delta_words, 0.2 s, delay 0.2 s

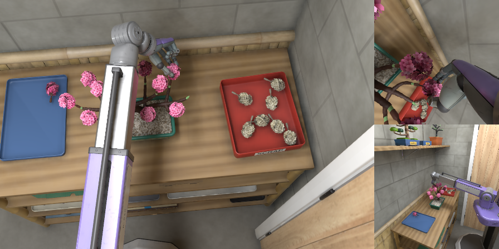R -49 1057 645, 54 74 -40, 16 38 91, 39, tips 13 18 122, 23 71 123, 7 72 123, -8 29 64, -17 31 57. Base. Camera 2053, 0 92 39, 100 0 0

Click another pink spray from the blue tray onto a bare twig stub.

R right 1 up 1 away 1 tipaway 0 close 2t501499500i501501500m500501500r500500500l500500499 B500500500
